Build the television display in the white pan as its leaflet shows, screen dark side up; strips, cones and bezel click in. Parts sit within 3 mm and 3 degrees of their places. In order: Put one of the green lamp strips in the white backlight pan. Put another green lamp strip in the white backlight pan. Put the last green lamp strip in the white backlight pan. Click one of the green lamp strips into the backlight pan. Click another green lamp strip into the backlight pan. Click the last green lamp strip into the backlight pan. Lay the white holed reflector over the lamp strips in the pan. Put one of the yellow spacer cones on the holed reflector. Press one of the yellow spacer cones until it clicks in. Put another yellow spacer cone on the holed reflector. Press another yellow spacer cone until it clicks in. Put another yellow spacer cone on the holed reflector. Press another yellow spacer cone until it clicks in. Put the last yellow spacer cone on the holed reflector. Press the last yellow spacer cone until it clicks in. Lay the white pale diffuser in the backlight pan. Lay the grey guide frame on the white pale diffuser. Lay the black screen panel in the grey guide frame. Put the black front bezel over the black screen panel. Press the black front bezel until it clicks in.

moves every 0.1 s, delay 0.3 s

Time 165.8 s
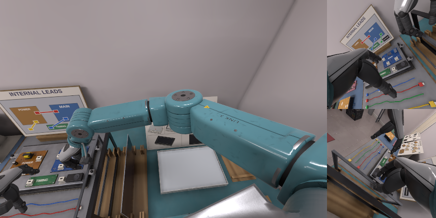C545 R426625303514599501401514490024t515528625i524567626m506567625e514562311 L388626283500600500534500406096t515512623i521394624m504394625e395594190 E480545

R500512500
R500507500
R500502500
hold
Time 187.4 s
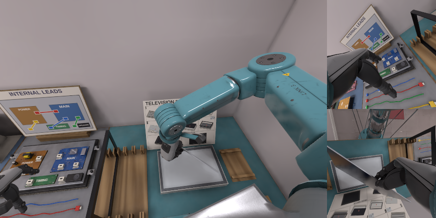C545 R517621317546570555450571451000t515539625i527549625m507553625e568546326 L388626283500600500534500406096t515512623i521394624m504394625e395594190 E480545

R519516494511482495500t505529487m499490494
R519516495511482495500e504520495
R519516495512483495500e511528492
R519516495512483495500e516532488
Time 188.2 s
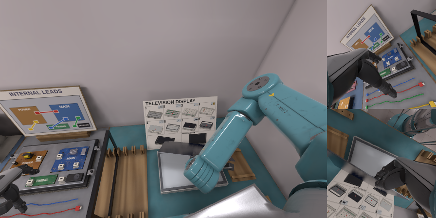C545 R533634314514540591486591462000t516539625i527549625m507553625e573561322 L388626283500600500534500406096t515512623i521394624m504394625e395594190 E480545

R511508498507491498500t506529487i492486493m498490495e517512487
R505504499504495499500e509507492
hold
hold
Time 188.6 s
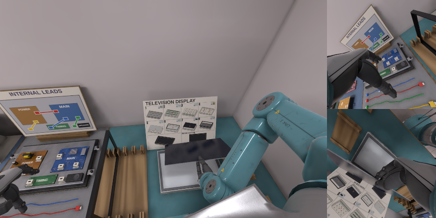C545 R540640312494526596500597474000t516538625i527549625m507553625e583570315 L388626283500600500534500406096t515512623i521394624m504394625e395594190 E480545

R500500501502500500500
hold
R500499500
hold
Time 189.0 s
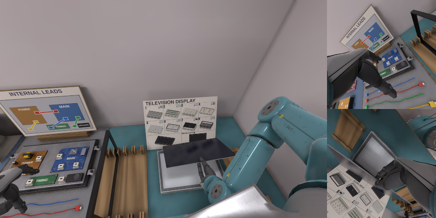C545 R541641312490524597502597477000t516539625i526551625m506553624e586571314 L388626283500600500534500406096t515512623i521394624m504394625e395594190 E480545

hold
hold
R497506495502501502500e501511494
R495514491504501505500e501521487
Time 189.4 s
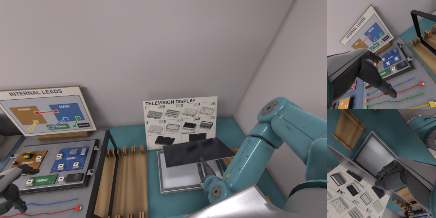C545 R541641312490523597502597478000t516539625i526551625m506553624e586572314 L388626283500600500534500406096t515512623i521394624m504394625e395594190 E480545

R493517488504501506500e501525484
R492517487504501506500e501525483
R493516488504501505500e502523482
R495514490503500504500e503518483
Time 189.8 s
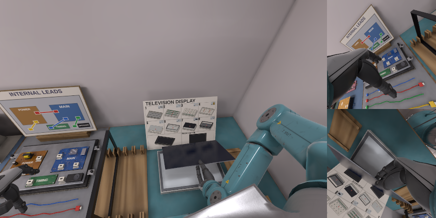C545 R540645310490519598498598480000t516539625i526551625m506553624e586576311 L388626283500600500534500406096t515512623i521394624m504394625e395594190 E480545

R497508494502500503500t506530486i493484492m500491496e502510490
hold
hold
hold
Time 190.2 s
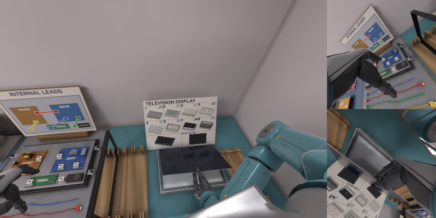C545 R537652305490515598491598484000t516539625i526551625m506553624e586586303 L388626283500600500534500406096t515512623i521394624m504394625e395594190 E480545

hold
Ri492484492m498492496
hold
hold
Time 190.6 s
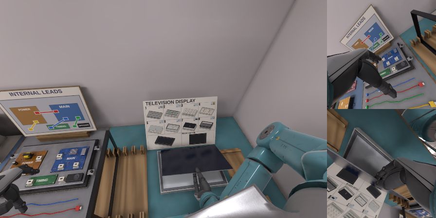C545 R537652305490515598490598484000t517539625i527550625m508553625e586587303 L388626283500600500534500406096t515512623i521394624m504394625e395594190 E480545

R499503500501499500500i496485493
R499506500501498500500e504503495
R499507500i498486494e506504493
R500507500501499500500i500487495e504504494
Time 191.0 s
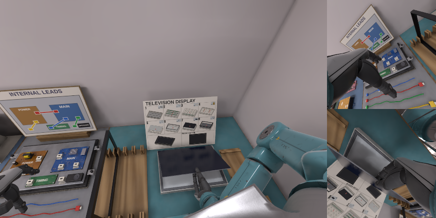C545 R537652305490515598490598484000t516539625i523551625m507553625e586586303 L388626283500600500534500406096t515512623i521394624m504394625e395594190 E480545

R500508500e503505494
R499509499i495484493m498491496e503506493
R498506499e502505494
R497502499e502503495
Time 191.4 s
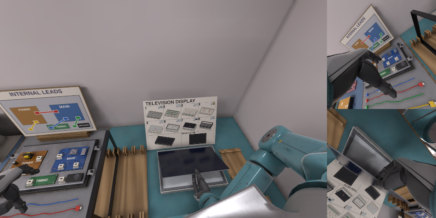C545 R536656305488515598491598484000t517539625i524552626m507554625e588588300 L388626283500600500534500406096t515512623i521394624m504394625e395594190 E480545

R496501500i500486494m499490495e500503497
R496502499
R498505496503499501500
R501510492504499500500t506529486i497485493
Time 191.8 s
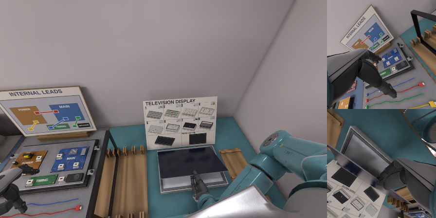C545 R535658305488515598491598484000t515540625i519552626m506554625e588590298 L388626283500600500534500406096t515512623i521394624m504394625e395594190 E480545

R504514487499499498500
R504516485493499495500
R504517484490499494500
R504516485489499494500
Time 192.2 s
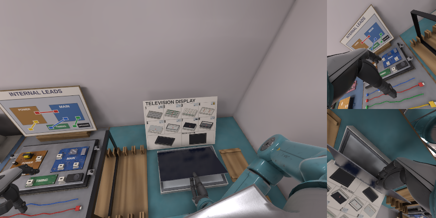C545 R535661303487512598491599487000t516540625i523552626m506554625e587593296 L388626283500600500534500406096t515512623i521394624m504394625e395594190 E480545

R504515486490498494500
R503513488492499495500
R502508493495500497500t504526488
R500502498498500499500
